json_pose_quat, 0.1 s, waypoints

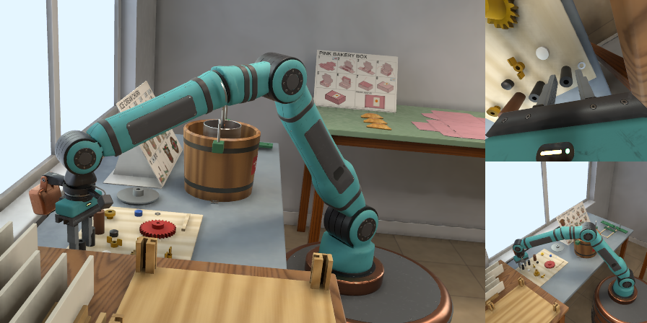R 697 615 43, 0 0 -100, 18 98 0, 36. Base. Camera 168 1664 645, 15 -94 -31, -98 -18 8
{"arm": {"position": [0.697, 0.615, 0.043], "rotation": [0.001, -0.090, -0.996, 0.001], "gripper": 0.036}, "base": [0.000, 0.000, 0.000]}

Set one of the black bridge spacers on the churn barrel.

{"arm": {"rotation": [-0.003, -0.097, -0.995, 0.001], "gripper": 0.000}}
